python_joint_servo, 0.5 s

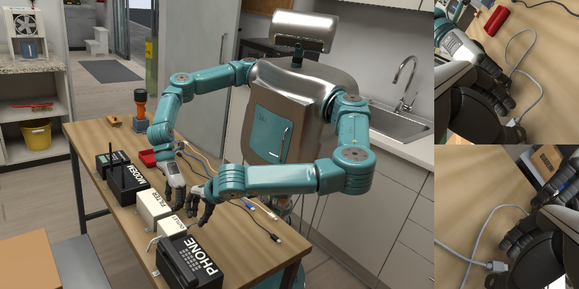R joints 88 12 -100 64 112 -44 -53, 549 25 884, 11 0 -99, -1 100 0, 36, tips 15 21 124, 21 73 125, 4 72 125. L joints 89 42 -94 81 118 -52 -70, 545 162 923, 15 -4 -99, 3 100 -4, 27, tips 15 -26 124, 21 -68 126, 4 -67 126. Torso joints 309. Base. Camera 943 724 1520, -55 -70 -46, -82 57 10
right.servo_j([1.529, 0.215, -1.747, 1.120, 1.956, -0.773, -0.926])
right.gripper.move(0.036)
right.move_thumb(0.015, 0.021, 0.124)
right.move_index(0.021, 0.073, 0.125)
right.move_middle(0.004, 0.072, 0.125)
left.servo_j([1.549, 0.740, -1.649, 1.407, 2.068, -0.911, -1.218])
left.gripper.move(0.027)
left.move_thumb(0.015, -0.026, 0.124)
left.move_index(0.021, -0.068, 0.126)
left.move_middle(0.004, -0.067, 0.126)
torso.move(0.309)
base.move(0.000, 0.000, 0.000)

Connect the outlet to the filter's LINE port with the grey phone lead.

right.servo_j([1.559, 0.236, -1.750, 1.169, 1.951, -0.778, -0.888])
right.gripper.move(0.037)
right.move_thumb(0.016, 0.021, 0.124)
left.servo_j([1.749, 1.005, -1.909, 1.821, 1.614, -0.591, -0.325])
left.gripper.move(0.024)
left.move_thumb(0.015, -0.027, 0.124)
left.move_index(0.021, -0.066, 0.126)
left.move_middle(0.005, -0.066, 0.126)
